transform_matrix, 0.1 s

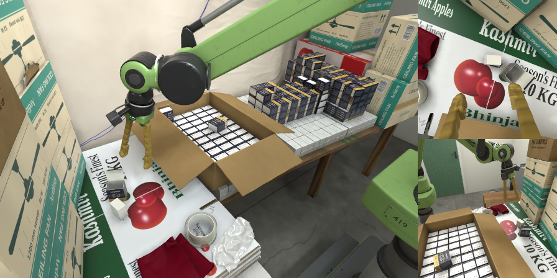R 675 -598 898, 17 -12 -98, 49 -85 19, 65. Camera 823 -48 1359, -47 -65 -59, -81 58 1
matrix: 0.853 0.491 0.174 0.675 0.513 -0.850 -0.119 -0.598 0.089 0.191 -0.978 0.898; gripper: 0.065

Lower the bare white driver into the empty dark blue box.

matrix: 0.867 0.400 0.298 0.715 0.423 -0.906 -0.013 -0.619 0.265 0.137 -0.954 0.866
